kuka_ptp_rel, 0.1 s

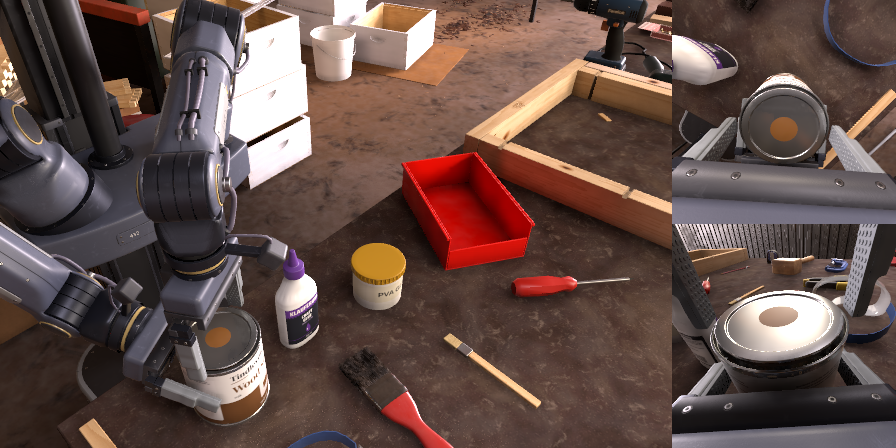R joints 28 49 14 119 137 46 -18, 557 -154 62, 82 47 -31, 50 -87 0, 105. L joints -36 74 4 36 -19 83 72, 553 -156 130, 0 0 -100, 50 -87 0, 110. Torso joints 504. Camera 973 -369 663, -54 56 -63, 73 69 -2

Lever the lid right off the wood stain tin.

R: GRIP(88.0)
L: PTP_REL {A1 -0.20, A2 -0.28, A3 -0.20, A4 0.70, A5 -0.23, A6 -0.49, A7 0.26}
L: GRIP(88.0)
